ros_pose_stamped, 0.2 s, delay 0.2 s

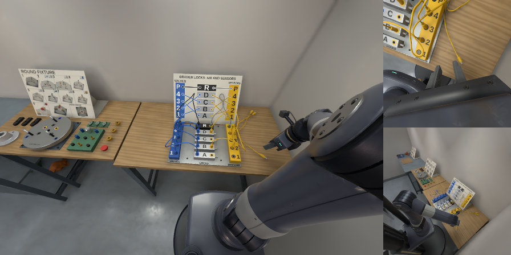R 348 -172 155, 24 18 -95, 60 -80 0, 30. Base. Camera 16 158 662, 63 4 -78, 6 -100 0
pose: {position: {x: 0.3475, y: -0.1724, z: 0.1547}, orientation: {x: -0.938, y: -0.312, z: -0.143, w: 0.048}}
gripper: {position: 0.0297}
base: {forward: 0.0000, left: 0.0000, turn_left: 0.000}

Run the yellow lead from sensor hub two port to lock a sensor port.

pose: {position: {x: 0.3904, y: -0.1764, z: 0.1495}, orientation: {x: -0.957, y: -0.289, z: 0.031, w: -0.010}}
base: {forward: 0.0000, left: -0.0001, turn_left: 0.000}
